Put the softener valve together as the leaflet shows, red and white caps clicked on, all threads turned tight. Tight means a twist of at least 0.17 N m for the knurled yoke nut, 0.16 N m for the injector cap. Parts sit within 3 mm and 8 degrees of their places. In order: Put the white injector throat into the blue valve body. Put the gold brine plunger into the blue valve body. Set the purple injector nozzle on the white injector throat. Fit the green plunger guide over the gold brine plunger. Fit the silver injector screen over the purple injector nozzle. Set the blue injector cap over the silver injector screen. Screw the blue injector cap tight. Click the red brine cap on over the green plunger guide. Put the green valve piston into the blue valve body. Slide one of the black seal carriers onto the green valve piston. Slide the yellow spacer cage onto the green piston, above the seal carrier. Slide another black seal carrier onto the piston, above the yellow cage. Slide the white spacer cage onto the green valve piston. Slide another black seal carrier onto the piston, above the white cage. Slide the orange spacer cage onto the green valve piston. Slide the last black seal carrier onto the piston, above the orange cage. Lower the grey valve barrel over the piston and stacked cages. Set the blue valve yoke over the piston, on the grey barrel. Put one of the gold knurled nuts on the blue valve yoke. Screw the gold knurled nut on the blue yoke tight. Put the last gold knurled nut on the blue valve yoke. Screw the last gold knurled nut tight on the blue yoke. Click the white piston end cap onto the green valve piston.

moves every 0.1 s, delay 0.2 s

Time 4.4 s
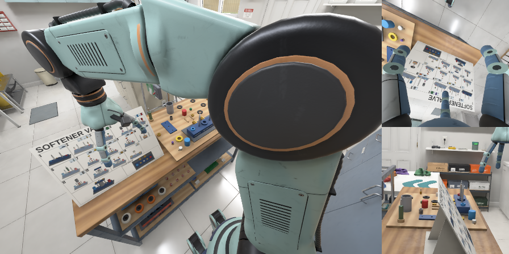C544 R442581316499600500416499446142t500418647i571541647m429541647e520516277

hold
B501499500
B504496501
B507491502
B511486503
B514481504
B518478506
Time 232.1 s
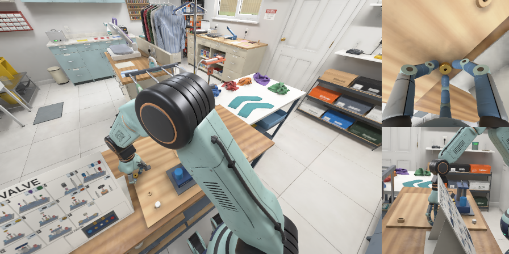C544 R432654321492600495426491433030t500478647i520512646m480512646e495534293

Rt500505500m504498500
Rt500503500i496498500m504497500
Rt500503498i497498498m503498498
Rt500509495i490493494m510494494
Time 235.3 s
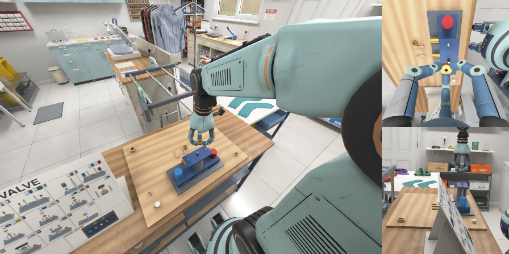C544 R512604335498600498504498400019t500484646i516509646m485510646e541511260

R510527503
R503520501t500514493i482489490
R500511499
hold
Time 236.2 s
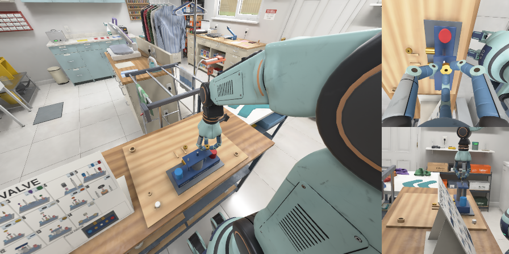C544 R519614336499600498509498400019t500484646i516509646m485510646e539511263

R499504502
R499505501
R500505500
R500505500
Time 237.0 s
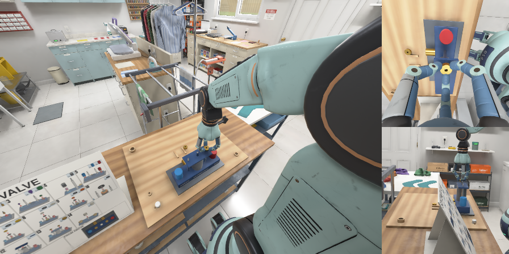C544 R518618336499600498509498400019t500484646i516509646m485509646e539511265

R500500500
hold
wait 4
R500500500500522500500
R500500500500544499500t500513494i484491492m515491492
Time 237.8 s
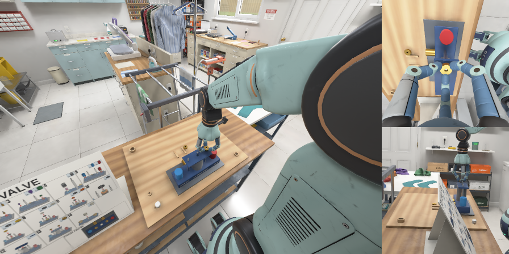C544 R518619337499600498509498400018t500484646i516509646m485509646e538511266

R500500500500552499500t500512494i485492492m514492493
R500500499500552499500i486492492m513492493
R500500499499553499500t500511494
R500500500499553499500i486493493m512492494
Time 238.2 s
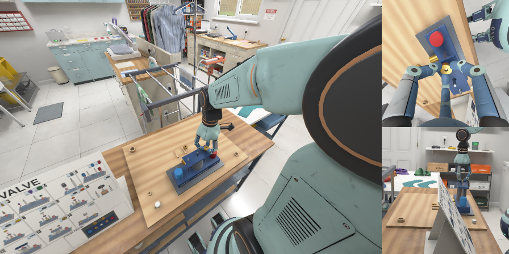C544 R518619337499600498451498413019t500484646i516509646m485509646e538511266

R499500500500553498500m512493494
R499500500500553498500t500511495
R499500500500553499500
R499500500500552499500i487494494
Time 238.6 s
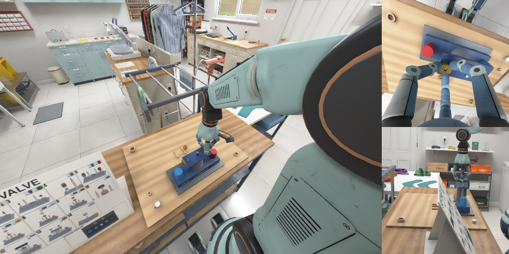C544 R518619336499600498406499465019t500483646i516509646m485509646e538511266

R499500500500552499500
R499501500499553499500
R499501500499553499500
R499500500500552499500
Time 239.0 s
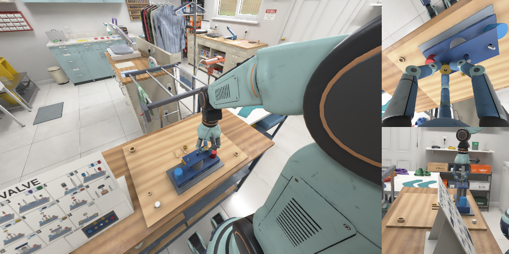C544 R518619336499600498414500551019t500483647i516509646m485508646e538511266

R499500500500552499500
R499501501500553499500
R499501501500553499500
R499500501500553499500
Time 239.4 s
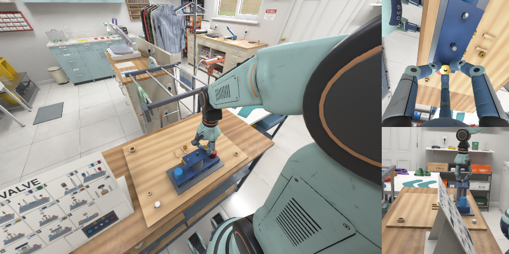C544 R518619336499600498475502597019t500483647i515509646m485508646e538511266

R499500501500553499500
R499501501500552499500
R500501501500552499500i489494494m512495494
R500500501499552499500
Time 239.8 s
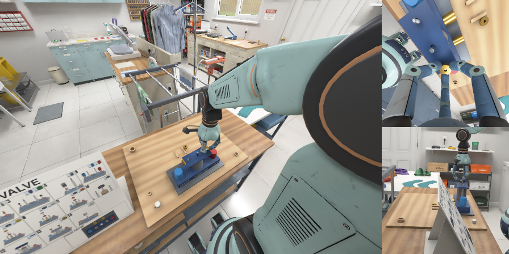C544 R518619336499600498552502585019t500483647i515509646m484508646e538511266

R500500501499553499500
R500501501500553499500
R500501501500552499500
R500500501500553499500
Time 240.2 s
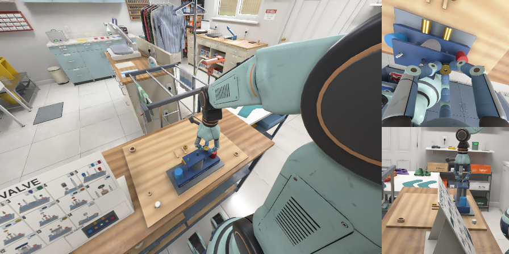C544 R518619336499600497594502533019t500483647i515509645m484509646e538511266

R500500501500553498500
R500501500500553498500
R500501500500552499500
R500500500500549499500
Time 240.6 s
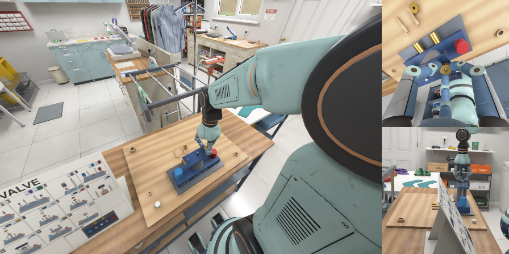C544 R518619336499600498590500456019t500483646i515509645m484509646e538511266

R500500500500531499500
hold
Rt500511495i488493494m512492494
hold
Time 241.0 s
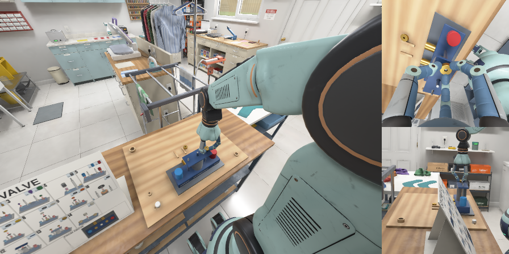C544 R518619336499600498543499410019t500484646i516509646m485509646e538511266

Rt500508496i491494496m509494496
Rt500503499i497498499m503498499
R501500499500497500500t500499500i501501500m499501500
R501500499501479500500t500497500i503502500m497502500
R501501498502460500500t500497500
R500500498502450500500
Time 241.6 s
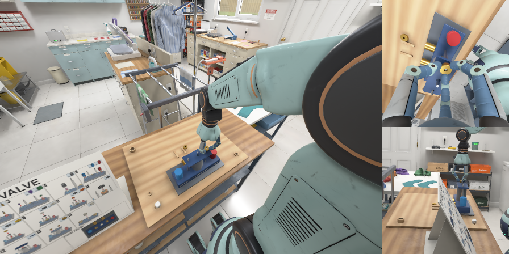C544 R518619336499600498544499410020t500483647i517509646m484509646e539511266

R500500499501448500500i499500500
R500500501500448500500t500500499i499499500
R500500501500447500500t500499500
R500500500500447500500t500499500
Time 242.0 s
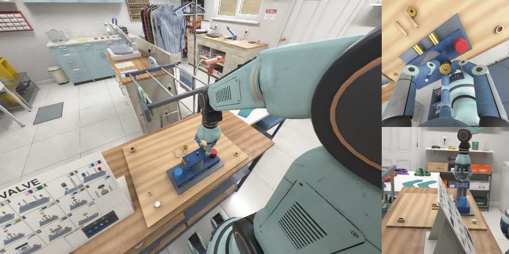C544 R518619336500600501591500459027t500479647i519511646m482511646e539511264

R500500500500448500500t500499500i501500500
R500500500500448500500t500499500
R500500500500448500500
R500500500499448500500i501501500m499500500
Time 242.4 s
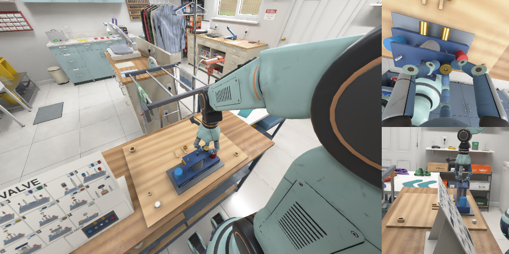C544 R518619336500600501593500536027t500478647i518511646m481511646e539511264

R500500500499448500500
R500500500500448500500
R500500500500447500500i500500501
R500500500500448500500
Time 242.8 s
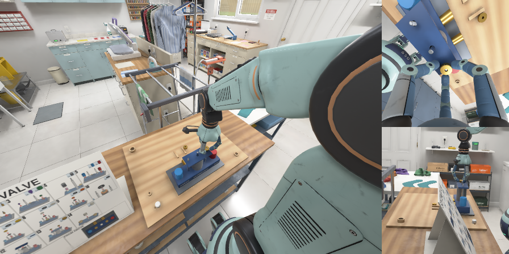C544 R518619336500600500541500591029t500478647i519511646m481511646e539511264

R500500501500447500500
R500500500500448500500
R500500500500448500500
R500500500500447500500
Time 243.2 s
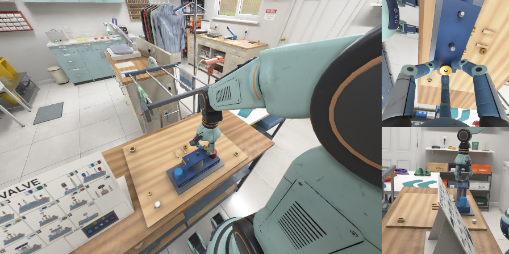C544 R518619336500600500473500596029t500478647i520511647m481511646e539511264

R500500500500448500500
R500500500500448500500
R500500500500448500500
R500500500500448500500
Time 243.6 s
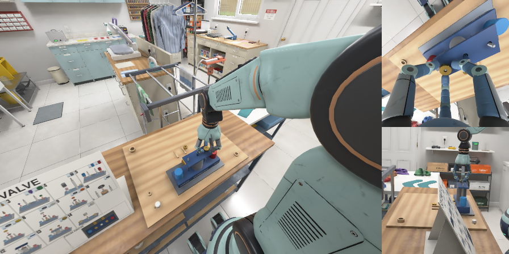C544 R518619336499600500408499540029t500478647i519511647m481511646e539511264

R500500500500447500500
R500500500500447500500
R500500500500447500500
R500500500500448500500
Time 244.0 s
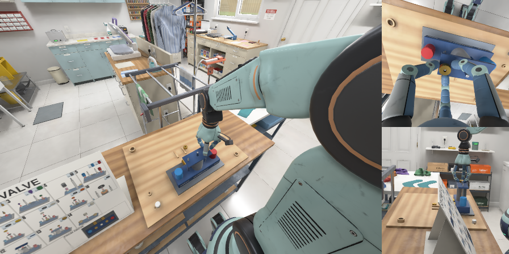C544 R518619336499600500404499473029t500478647i519511647m481511646e539511264

R500500500500448500500t500501499i498499499
R500500500500447500500t500504499i494497498m504498499
R500500500501451500500t500505500i496497500m503498500
R500500500501469500500i497498501m503498501
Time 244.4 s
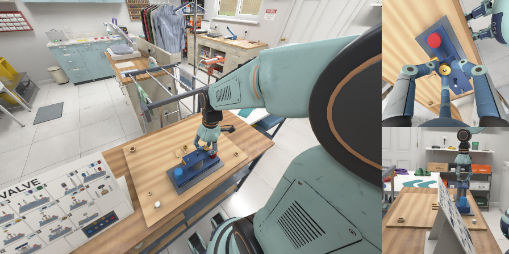C544 R519619336499600500451500413029t500478647i519511647m481511646e539511264

R500500500500489500500t500498501i502501501m503499501
Rt500502499i497498498m503499499
Rt500507497i491495495m507496496
Rt500508496i490494495m508495495
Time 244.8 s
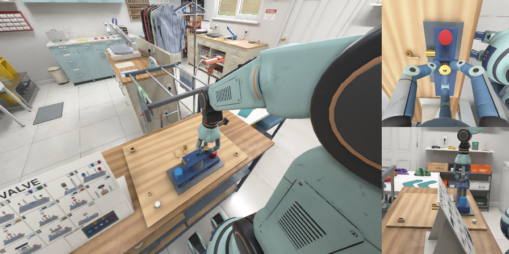C544 R518619336499600500507500400023t500480647i516509647m483509647e539511264

hold
R500499500500504500500i492495496
R500499500500522500500m508496496
R500499500500541500500
